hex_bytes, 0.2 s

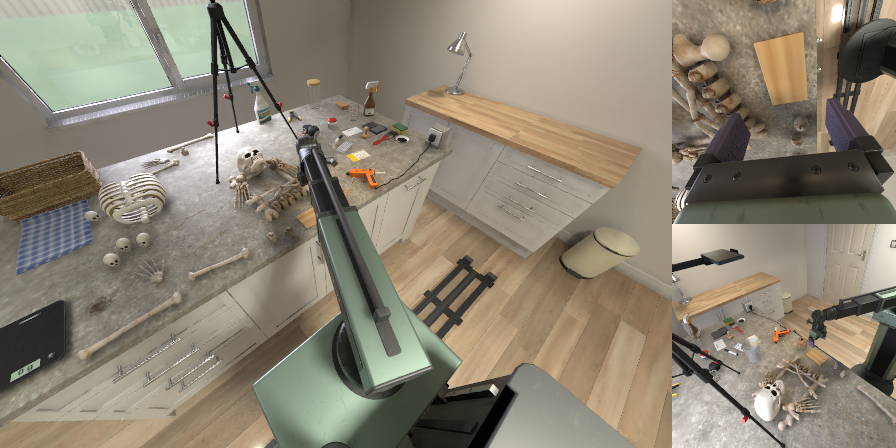R -97 590 687, 0 100 0, 62 0 -78, 94. Base. Camera 1660, 0 76 65, 100 0 0

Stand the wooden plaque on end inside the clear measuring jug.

801800901800800800000800800800
